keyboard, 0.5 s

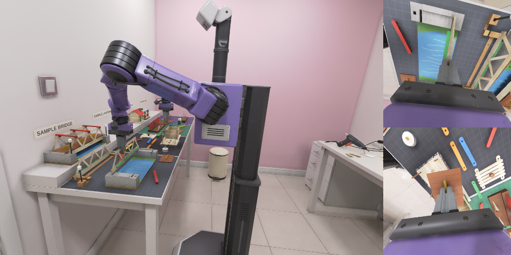R -170 284 1273, 0 100 0, -88 0 47, 3. L -305 321 791, 0 100 0, -100 0 9, 3. Base. Camera 449, 1 25 97, 100 -5 0

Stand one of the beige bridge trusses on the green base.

R> x3 L> d1 f13 w1 x3
